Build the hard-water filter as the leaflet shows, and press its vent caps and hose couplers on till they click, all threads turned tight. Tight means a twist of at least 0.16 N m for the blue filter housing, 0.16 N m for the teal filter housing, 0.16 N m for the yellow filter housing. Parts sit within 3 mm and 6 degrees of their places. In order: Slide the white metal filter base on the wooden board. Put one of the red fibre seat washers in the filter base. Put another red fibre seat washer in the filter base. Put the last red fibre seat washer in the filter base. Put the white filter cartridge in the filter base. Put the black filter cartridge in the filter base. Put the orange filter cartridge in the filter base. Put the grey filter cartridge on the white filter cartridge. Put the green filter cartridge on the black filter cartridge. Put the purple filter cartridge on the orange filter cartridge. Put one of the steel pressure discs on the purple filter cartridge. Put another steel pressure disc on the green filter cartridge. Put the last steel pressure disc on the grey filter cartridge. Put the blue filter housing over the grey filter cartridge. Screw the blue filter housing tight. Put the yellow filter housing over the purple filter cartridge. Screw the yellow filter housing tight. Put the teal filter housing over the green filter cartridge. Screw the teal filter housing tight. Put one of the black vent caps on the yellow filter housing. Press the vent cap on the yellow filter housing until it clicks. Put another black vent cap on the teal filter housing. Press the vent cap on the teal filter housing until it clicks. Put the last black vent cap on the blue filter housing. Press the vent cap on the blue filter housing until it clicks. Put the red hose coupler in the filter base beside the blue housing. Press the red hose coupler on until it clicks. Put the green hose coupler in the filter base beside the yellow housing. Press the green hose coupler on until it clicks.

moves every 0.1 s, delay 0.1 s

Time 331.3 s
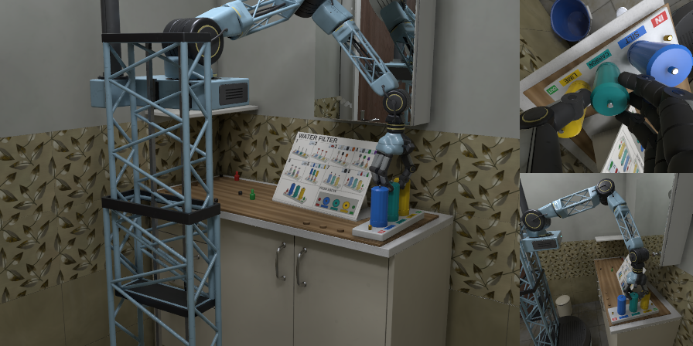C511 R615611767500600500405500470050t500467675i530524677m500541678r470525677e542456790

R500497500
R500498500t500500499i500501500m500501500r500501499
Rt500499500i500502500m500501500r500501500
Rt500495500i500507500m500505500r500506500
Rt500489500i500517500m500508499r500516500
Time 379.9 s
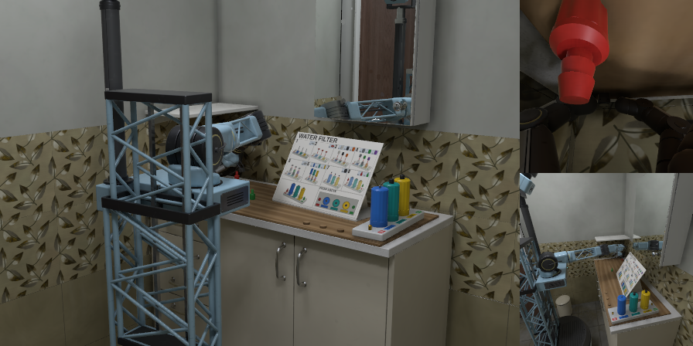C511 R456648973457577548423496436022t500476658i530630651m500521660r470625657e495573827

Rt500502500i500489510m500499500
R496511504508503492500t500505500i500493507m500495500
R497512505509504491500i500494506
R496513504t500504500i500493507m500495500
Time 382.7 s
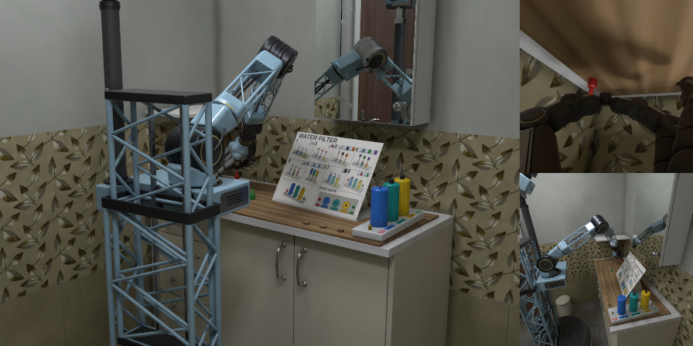C511 R479629926479575563408506462010t500481657i530606671m500515659r470595676e516507797

R523488452498507500500
R524489452499507500500
R524490453499507500500i500495502
R523489453499507500500
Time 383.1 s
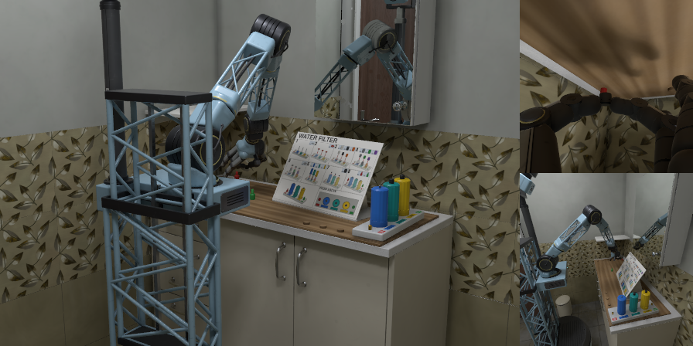C511 R490624905486575564404506472010t500481657i530599674m500515659r470595676e510489784

R525489453499508500500
R525490452499508500500
R525490453499507500500
R527491454499507500500
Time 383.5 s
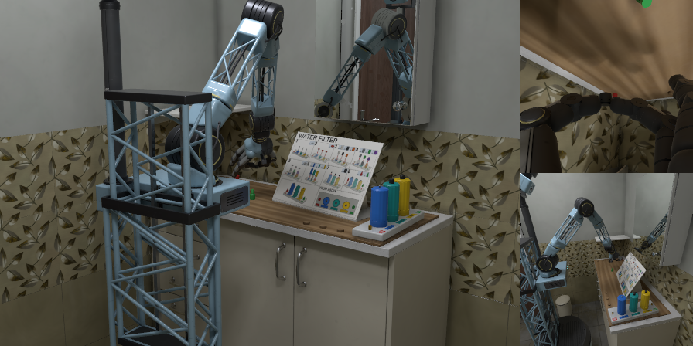C511 R500619885493576565402505483010t500481657i530595676m500515659r470595676e504476772

R529492455499507500500
R530494456499506500500
R533495456499506501500
R534495457499506501500
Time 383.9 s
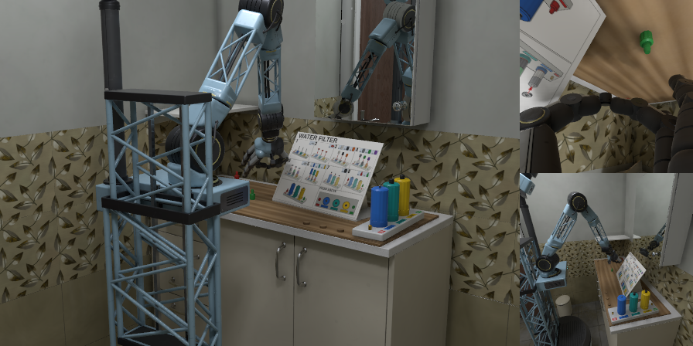C511 R513616866499576565400505493010t500481657i530595676m500515659r470595676e503468759

R534494457500506500500
R533495458500506500500m500489495e512493464
R534495458499506501500t500504498i500499501m500493497r500499500e511494464
R535496457499506501500t500503499i500498501m500494498e504493468
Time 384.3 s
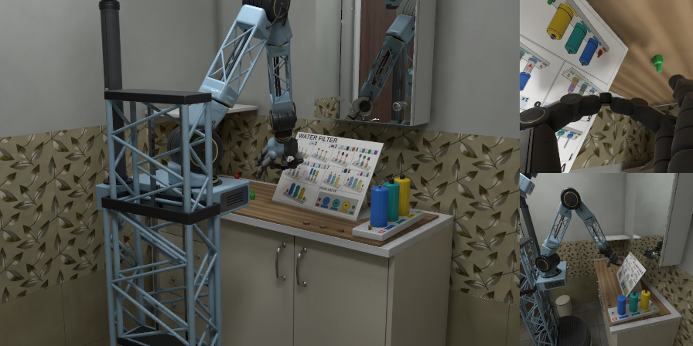C511 R527614848504576565400504502010t500481657i530595676m500515659r470595676e507464744

R533495458500505500500i500499500e497492474
R532495458500506500500i500499500e496493475
R534495458500506501500m500495497e499494472
R535495456499506501500i500501500e501496471
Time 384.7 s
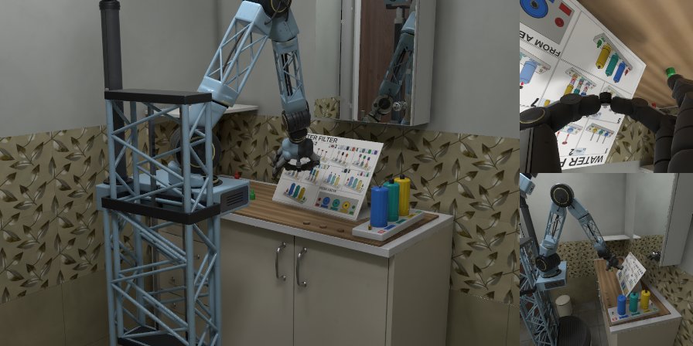C511 R542612829509576564401503511011t500481658i530593677m500515660r470594677e508461732

R534495457499506501500e500496472
R533495457500506500500e499496474
R534495457500506500500
R534495456500507500500
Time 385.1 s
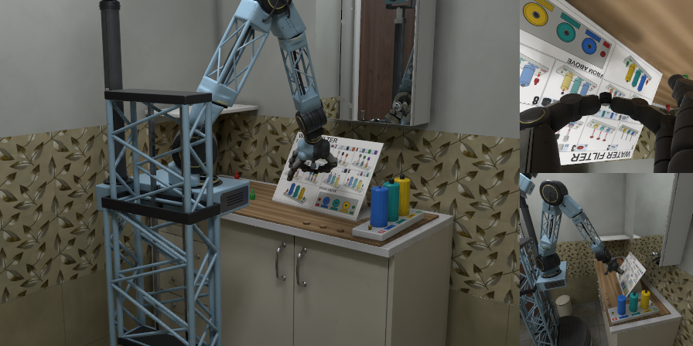C511 R556610811514577563402502519011t500481658i530595676m500515659r470594677e508459720

R533495457500507500500
R532495456500507500500
R533495456500507501500
R533495456500507501500
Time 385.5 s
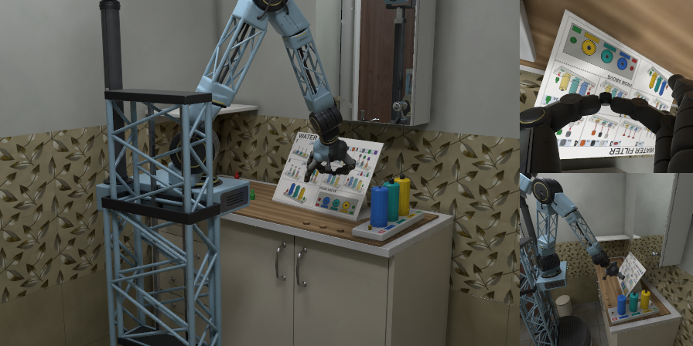C511 R570607792520577561404502529011t500481658i530594676m500515659r470594677e506458712

R532495456500507500500
R532495456500507500500e500500486
R533495456500507500500e502501486
R533496456500507500500e504502487
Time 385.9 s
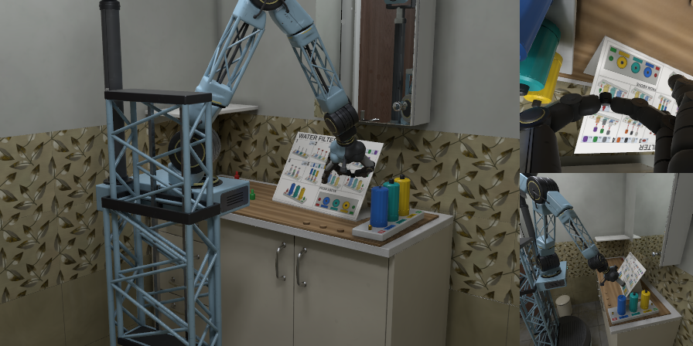C511 R584605773525576560407501538011t500481658i530594676m500515659r470594677e505458706

R532496458500506500500e504503489
R530496459500506500500e505503489
R525500466500506500500e507504490
R518504475499504500500
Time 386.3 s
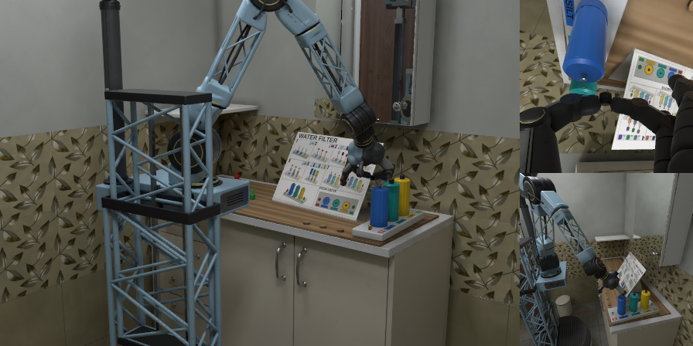C511 R597603755530576557411500546011t500481658i530594676m500515659r470594677e507459701

R510505487499502500500r500501500
R504502496
hold
hold
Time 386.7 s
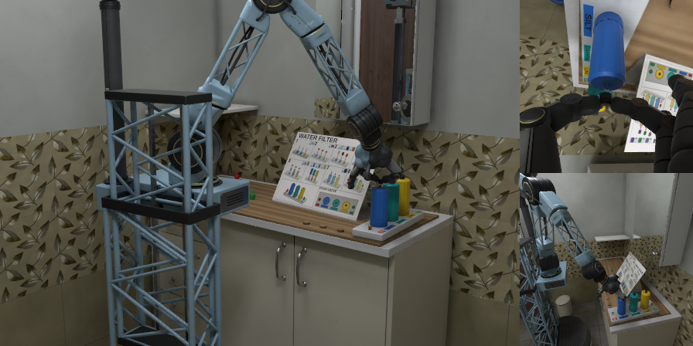C511 R601605750531577556412500548011t500481658i530594676m500515659r470595676e510460699

R500502502
R500504503
R500505502
R500505501
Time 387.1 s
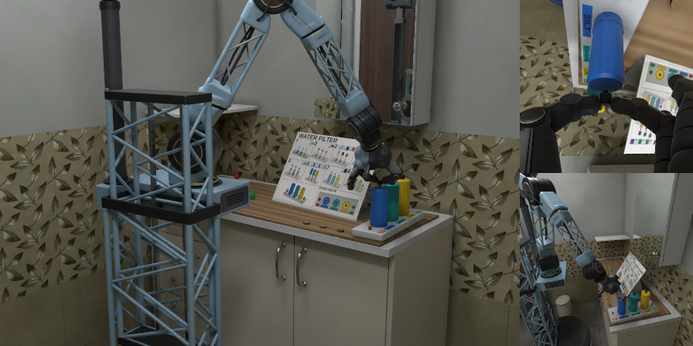C511 R601606750531577556412500548011t500481658i530594676m500515659r470595676e511461699

R500505500
R500505500
hold
hold
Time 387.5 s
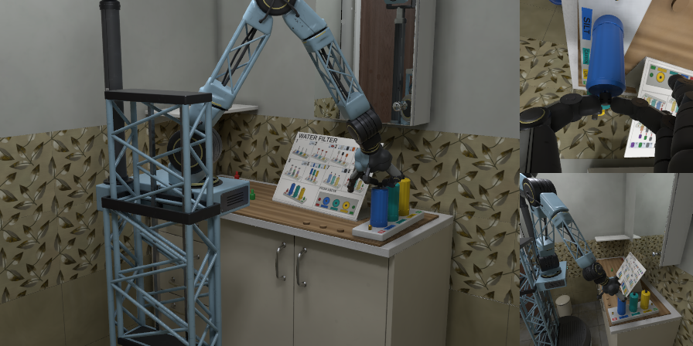C511 R601608750531577556412500548011t500481657i530594676m500515659r470595676e513462699

hold
R500501501t500502500m500497499
Rt500501500m500499500
Rt500499500m500501500
